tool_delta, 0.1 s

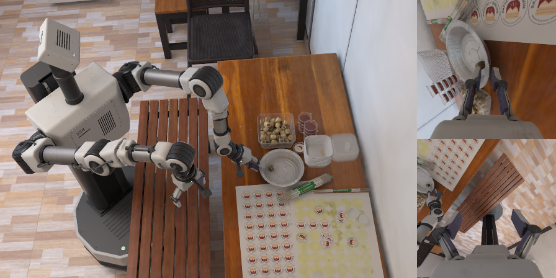R -178 1380 747, 0 100 0, -70 0 -72, 96. L 58 1777 1076, 64 77 -2, -77 64 3, 22. Camera 1831, -7 82 57, 100 9 0

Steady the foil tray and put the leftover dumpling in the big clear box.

R500500500500500500500 L499500511500500500500
